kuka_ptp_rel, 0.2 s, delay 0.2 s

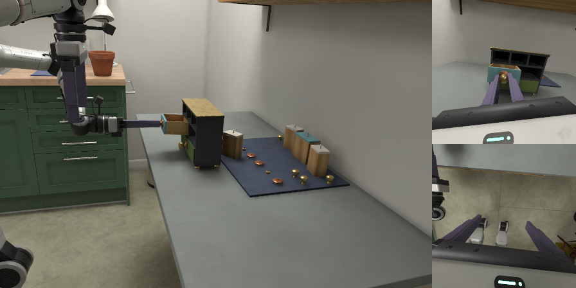R joints 117 28 -93 95 -65 97 -111, 430 -97 260, 0 0 -100, 0 -100 0, 128. L joints 80 42 -121 106 -27 -78 -41, 637 225 117, 100 7 -3, 8 -96 26, 23. Torso joints 323. Base. Camera 574 -951 497, 23 91 -36, 97 -22 6

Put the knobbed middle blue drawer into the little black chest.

L: PTP_REL {A1 -1.20, A2 -0.95, A3 -0.14, A4 -2.02, A5 -1.92, A6 -0.69, A7 1.33}
L: GRIP(12.5)
